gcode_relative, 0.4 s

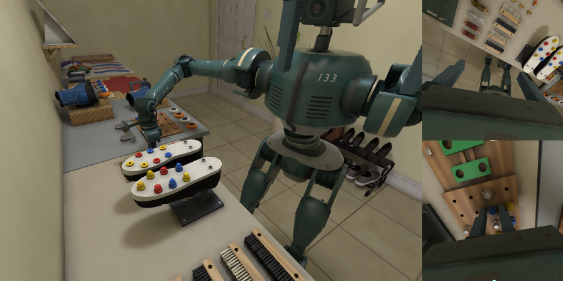R 367 -454 36, 0 1 -100, -27 -96 -1, 26. L 471 151 481, 0 0 -100, 0 -100 0, 110. Base. Camera 728 203 527, -63 -58 -52, -68 74 1

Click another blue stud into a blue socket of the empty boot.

T1 G91 G1 X0.0 Y0.1 Z-3.1 A0.0 B0.0 C0.2 S25.8
